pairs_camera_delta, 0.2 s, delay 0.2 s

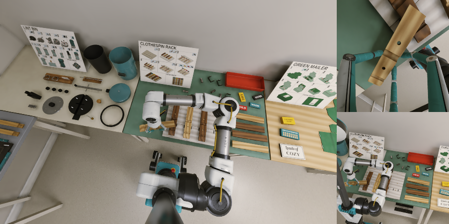R -82 104 847, -1 35 94, 15 93 -34, 48, tips 0 -36 200, 23 17 198, -22 17 199. Base. Camera 1723, 0 -36 -93

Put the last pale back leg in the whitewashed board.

position x=+146 y=-1 z=+0 rotation rx=-0.2 ry=-7.9 rz=-21.7 grip=-15 thumb thumb_x=+0 thumb_y=+13 thumb_z=-3 index index_x=-5 index_y=-7 index_z=-2 middle middle_x=+6 middle_y=-8 middle_z=-2 | base forward=+0 left=+0 turn_left=+0.0
